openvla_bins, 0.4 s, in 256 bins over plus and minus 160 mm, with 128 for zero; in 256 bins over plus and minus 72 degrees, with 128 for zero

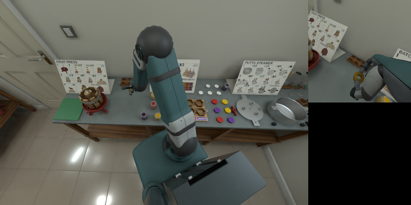R -178 -90 872, -37 51 77, -7 -85 53, 16, tips 17 25 107, 18 67 108, 6 45 63. Base. Head -25 58. Camera 891, 0 -53 -85

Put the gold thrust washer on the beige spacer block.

37 122 113 128 119 113 2 128 128 128 128 128 128 128 128 128 128 128 128 128 128
